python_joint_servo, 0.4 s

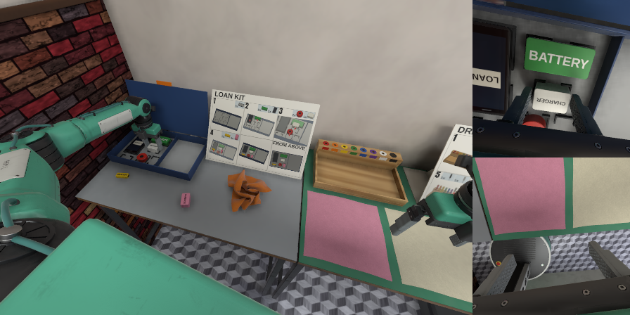R joints 88 63 -85 128 -89 92 -129, 452 -274 233, 1 0 -100, 22 -98 0, 110. L joints 54 65 -64 63 80 -78 3, 586 649 31, -1 0 -100, 12 -99 0, 58. Torso joints 668. Base. Head 24 46. Camera 128 33 659, 63 28 -73, 40 -92 0
right.servo_j([1.535, 1.106, -1.485, 2.226, -1.561, 1.614, -2.243])
right.gripper.move(0.110)
left.servo_j([0.945, 1.130, -1.115, 1.101, 1.400, -1.354, 0.048])
left.gripper.move(0.058)
torso.move(0.668)
base.move(0.000, 0.000, 0.000)
head.move(0.413, 0.810)

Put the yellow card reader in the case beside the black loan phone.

right.servo_j([1.535, 1.107, -1.485, 2.227, -1.561, 1.614, -2.243])
left.servo_j([0.962, 1.150, -1.104, 1.132, 1.399, -1.383, 0.064])
left.gripper.move(0.057)
